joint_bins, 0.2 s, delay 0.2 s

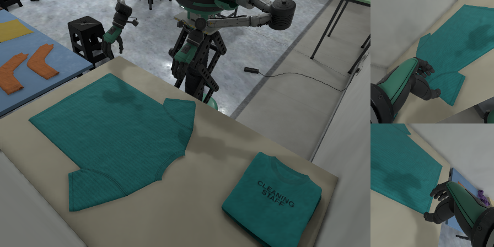R joints 85 50 -99 111 -136 64 -107, 509 -140 166, 0 -1 -100, 100 2 0, 50, tips 15 14 124, 21 79 126, 4 79 125, -12 79 122, -27 80 109. L joints 93 79 -103 132 48 -62 65, 425 249 208, 0 0 -100, -100 -2 0, 50, tips 15 -14 124, 21 -78 126, 4 -79 125, -12 -79 122, -27 -81 109. Torso joints 343. Base. Camera 1087 829 852, -51 -41 -75, -66 75 5

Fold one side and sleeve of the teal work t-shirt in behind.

122 126 126 117 123 117 125 122 128 126 128 128 130 128 128 128 129 128 128 128 128 128 128 116 128 123 123 112 139 137 122 128 129 128 128 127 128 128 128 129 128 128 128 128 128 128 128 128 128 128
